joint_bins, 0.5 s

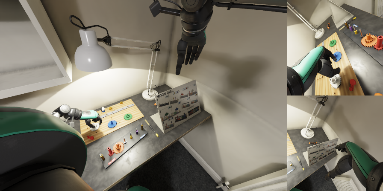R joints 119 9 -88 83 -100 89 -106, 489 86 524, 0 0 -100, 100 0 0, 96, tips 15 -12 123, 21 106 124, 4 106 125, -13 107 122, -28 104 102. L joints -37 38 43 101 83 -66 -58, 278 509 119, 1 -2 -100, -90 44 -2, 15, tips 15 -26 125, 15 -68 126, 6 -43 74, -10 -40 66, -22 -39 59. Torso joints 341. Base. Camera 94 41 671, 69 38 -62, 47 -88 -2

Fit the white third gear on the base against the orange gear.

128 128 128 128 128 128 128 255 128 128 128 128 128 128 128 128 128 128 128 128 128 128 128 160 146 119 63 130 136 120 39 128 128 128 128 128 128 128 128 128 128 128 128 128 128 128 128 128 128 128
